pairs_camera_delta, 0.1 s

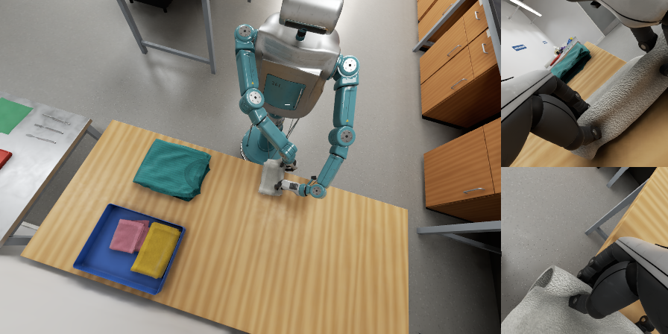R 194 -1 1138, -40 25 88, 88 38 29, 8, tips 14 31 124, 21 54 125, 4 55 126. L 160 112 1091, -40 24 89, 88 38 29, 7, tips 16 -32 125, 22 -54 126, 4 -53 125. Base. Camera 1887, 7 -36 -93

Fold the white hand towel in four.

R: position x=+0 y=+0 z=+0 rotation rx=+0.1 ry=+0.0 rz=+0.0 grip=-8 thumb thumb_x=+2 thumb_y=+9 thumb_z=-2 index index_x=-1 index_y=-5 index_z=-2 middle middle_x=+0 middle_y=-3 middle_z=-1 | L: position x=+0 y=+0 z=+0 rotation rx=+0.1 ry=+0.1 rz=+0.0 grip=-7 thumb thumb_x=-1 thumb_y=-4 thumb_z=+0 index index_x=-1 index_y=+4 index_z=-2 middle middle_x=+0 middle_y=+1 middle_z=+0 | base forward=+2 left=-1 turn_left=+0.0
